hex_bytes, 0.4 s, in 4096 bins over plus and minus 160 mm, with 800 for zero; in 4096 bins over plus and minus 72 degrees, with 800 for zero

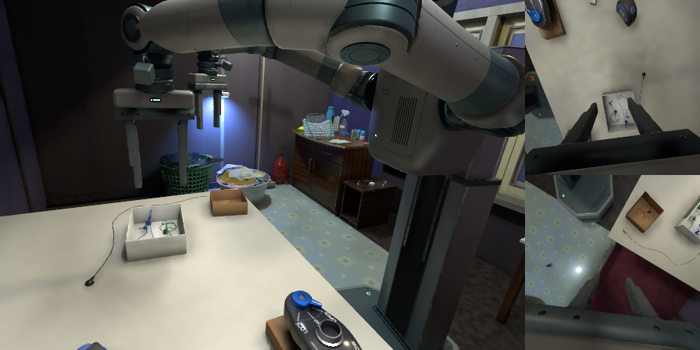R -179 173 995, 0 100 0, -69 0 -73, 60. L -186 201 521, 0 100 0, -95 0 -33, 70. Camera 383, 2 33 94, 100 -5 0

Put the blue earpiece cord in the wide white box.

done
